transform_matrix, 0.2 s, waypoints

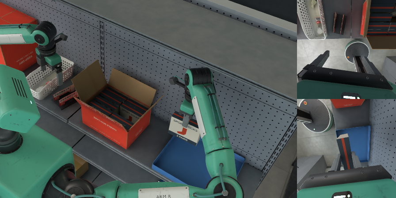R 536 -361 308, 1 0 -100, 100 5 1, 33. L 445 232 276, 0 1 -100, -20 -98 -1, 110. Base. Camera -235 -583 1182, 63 32 -71, 53 -84 9
right matrix: -0.054 0.999 0.009 0.536 0.999 0.054 0.004 -0.361 0.003 0.010 -1.000 0.308; gripper: 0.033
left matrix: 0.980 -0.201 0.004 0.445 -0.201 -0.980 0.006 0.232 0.003 -0.006 -1.000 0.276; gripper: 0.110
base: 0.000 0.000 0.000

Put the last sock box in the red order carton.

right matrix: -0.047 0.999 0.008 0.545 0.999 0.047 0.004 -0.310 0.004 0.008 -1.000 0.332; gripper: 0.030
left matrix: 0.980 -0.201 0.004 0.445 -0.201 -0.980 0.005 0.232 0.003 -0.005 -1.000 0.276
